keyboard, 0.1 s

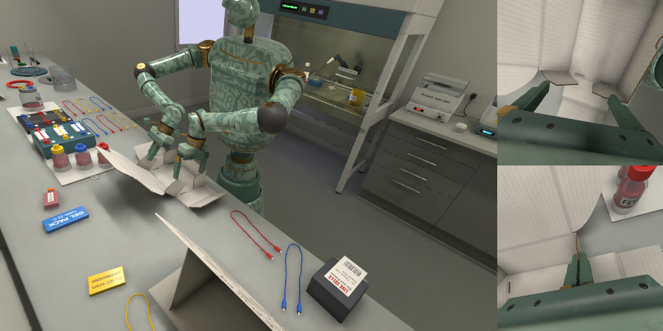R -335 632 937, -41 81 -41, -71 -1 70, 2. L -149 607 822, -14 98 -15, 66 21 72, 109. Base. Camera 705, 7 55 83, 99 -13 0

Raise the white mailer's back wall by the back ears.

R> d3 f1 w4 k4 j3 x2
